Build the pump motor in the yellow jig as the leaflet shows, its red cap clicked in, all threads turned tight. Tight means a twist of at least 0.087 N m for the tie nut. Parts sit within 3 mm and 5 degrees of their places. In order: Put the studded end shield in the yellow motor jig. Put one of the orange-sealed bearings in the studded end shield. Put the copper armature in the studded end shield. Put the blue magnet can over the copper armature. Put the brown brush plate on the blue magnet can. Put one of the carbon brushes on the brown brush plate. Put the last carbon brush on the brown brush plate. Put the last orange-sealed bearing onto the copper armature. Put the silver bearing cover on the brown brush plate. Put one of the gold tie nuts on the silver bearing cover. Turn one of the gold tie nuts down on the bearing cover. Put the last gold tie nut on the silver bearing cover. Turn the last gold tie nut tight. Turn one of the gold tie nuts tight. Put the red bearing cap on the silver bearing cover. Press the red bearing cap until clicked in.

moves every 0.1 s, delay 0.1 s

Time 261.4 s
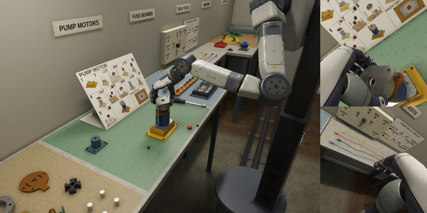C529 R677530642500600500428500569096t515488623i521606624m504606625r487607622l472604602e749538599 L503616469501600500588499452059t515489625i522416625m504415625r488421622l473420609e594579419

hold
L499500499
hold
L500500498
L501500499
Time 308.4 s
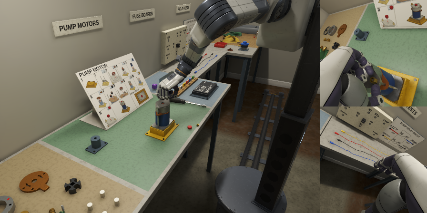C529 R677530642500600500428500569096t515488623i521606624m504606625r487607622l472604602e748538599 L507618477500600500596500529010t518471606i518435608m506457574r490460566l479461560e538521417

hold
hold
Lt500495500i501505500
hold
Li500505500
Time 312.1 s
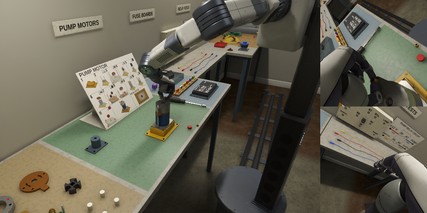C529 R677530642500600500428500569096t515488623i521606624m504606625r487607622l472604602e748538599 L507618478500600500428500431000t518465606i519445608m506455563r490458556l478458551e536523419

L501501500499542500500
L501501500500542500500e488518520
L501501500500543500500
L500501500500543500500
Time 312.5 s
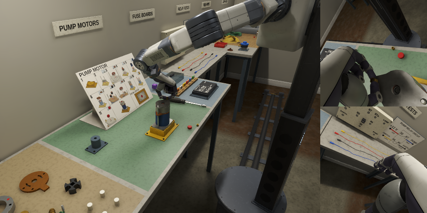C529 R677530642500600500428500569096t515488623i521606624m504606625r487607622l472604602e748538599 L507618478500600500402500479000t518465606i519445608m506455563r490458556l478458551e532531426

L500501500500543500500
L500501499500542500500
L501501499500543500500
L501500499500541500500
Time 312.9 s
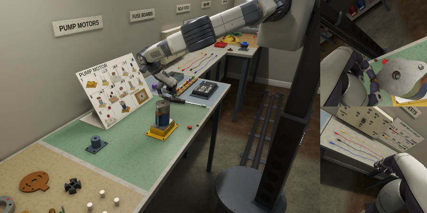C529 R678530642500600500428500569096t515488623i521606624m504606625r487607622l472604602e748538599 L508618478500600500406500534000t518465606i519445608m506455563r490458556l478458551e529535432

L500500500500534500500
L500500500500524500500
L500501500500513500500
hold
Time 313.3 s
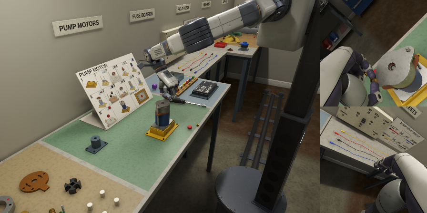C529 R677530642500600500428500569096t515488623i521606624m504606625r487607622l472604602e748538599 L508618478500600500427500569000t518465606i519445608m506455563r490458556l478458551e528537435

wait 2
Lt500493496i501508495
L500500500t500500501i500501500
Lt500502500i500498500
Lt500505500i500496500
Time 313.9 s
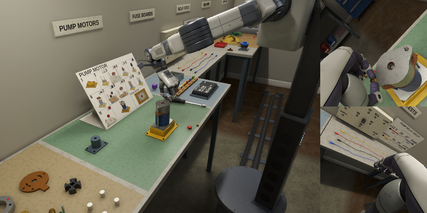C529 R677530642500600500428500569096t515488623i521606624m504606625r487607622l472604602e748538599 L508618478500600500429500570001t518465606i519445608m506455563r490458556l478458551e528537435

Lt500508500i499490499m500501503r500501502l500501501
Li499491499m500501507r500503503l501503503
Lt500501500i499494499m500502507r500502506l501502505
Li500499500m500501507r500501504
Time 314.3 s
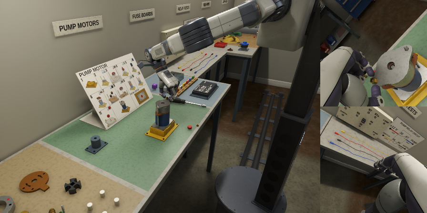C529 R677530642500600500428500569096t515488623i521606624m504606625r487607622l472604602e748538599 L508618478500600500429500570012t518473606i518436608m506456565r490459558l478460552e528537435

Lm500500505r500500503l500500503
Lr500500502l500499503
L500500501500496500500m500499502r500500502
L500500501500488500500r500500502l500500502
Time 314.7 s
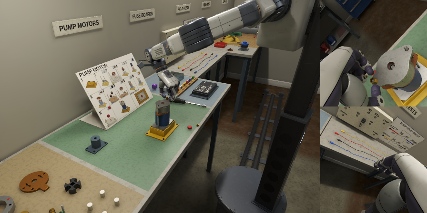C529 R677530642500600500428500569096t515488623i521606624m504606625r487607622l472604602e748538599 L508618478500600500429500570011t518471606i518435608m506457573r490460562l479461556e528537435

L499500501500475500500r500500502
L499500500500460500500r500500502l500500501
L499500500500450500500l501500501
L499500500500446500500
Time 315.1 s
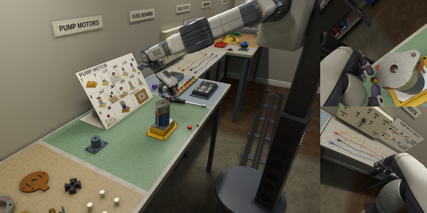C529 R677530642500600500428500569096t515488623i521606624m504606625r487607622l472604602e748538599 L508618478500600500412500547011t518471606i518435608m506456574r490460565l478461559e528537434

L498499501500445500500
L498499500500444500500
L498499500501444500500
L499500499501444500500
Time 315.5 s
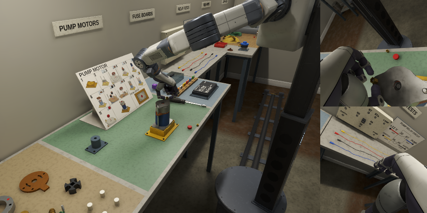C529 R677530642500600500428500569096t515488623i521606624m504606625r487607622l472604602e748538599 L507618478500600499402500478011t518471606i518435608m506456574r490460566l479461559e532532427

L499500499501444501500
L499500499500445501500
L499500499500444500500
L499500499501445500500e516469483
